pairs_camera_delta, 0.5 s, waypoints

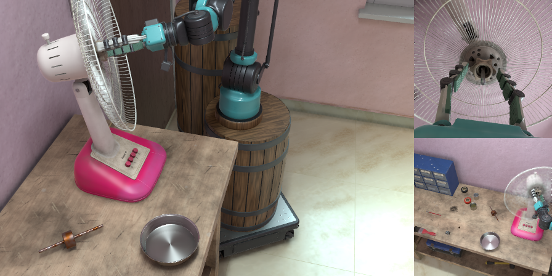R -269 -238 1232, -97 22 2, -2 -2 -100, 70. Camera 1937, 1 -75 -66

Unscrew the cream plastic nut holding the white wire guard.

position x=-1 y=-1 z=+0 rotation rx=-22.5 ry=+5.4 rz=+0.6
